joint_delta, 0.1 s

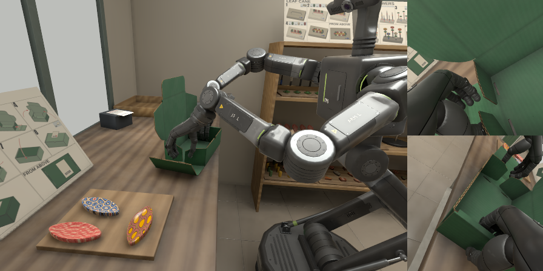R joints 107 29 -126 78 -37 38 118, 558 -95 805, 0 -1 -100, 19 98 -1, 4, tips 16 39 123, 21 58 124, 4 58 125, -12 58 122, -28 56 109. L joints 66 30 -53 88 40 -78 37, 621 157 835, -2 0 -100, -99 11 2, 34, tips 15 -23 124, 21 -71 125, 4 -72 125, -13 -72 122, -27 -74 110. Torso joints 218. Base. Camera 506 849 1167, 6 -93 -35, -100 -8 4

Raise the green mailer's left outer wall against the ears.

R497503505501500510487496t506536479i499479491m500490495r500496498l501499500 L487470484534441456588493t500495499i500502500m500501500r500501500l500500500 B500500500
